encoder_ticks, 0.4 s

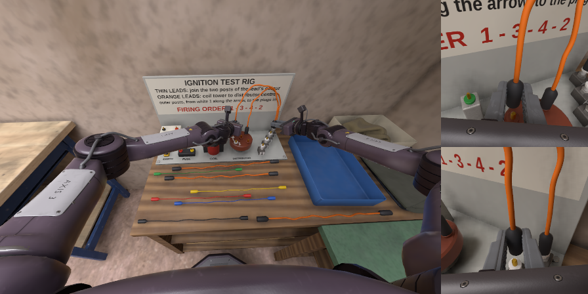R joints 80 57 -109 67 4 19 -93, 732 -331 142, 77 48 -42, 52 -85 -1, 18. L joints 78 10 -101 68 -9 -32 -81, 720 -115 161, 81 -40 -43, -44 -90 0, 19. Torso joints 734. Base. Head -3 48. Camera 136 -7 643, 66 -4 -75, -6 -100 0
2957,2693,803,2812,2088,2270,991,18,2936,2160,898,2823,1941,1687,1123,19,734,0,0,2048,2010,2595

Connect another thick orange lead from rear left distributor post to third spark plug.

2928,2687,804,2808,2115,2260,982,0,2921,2157,878,2818,1975,1683,1113,0,734,0,0,2048,2010,2595
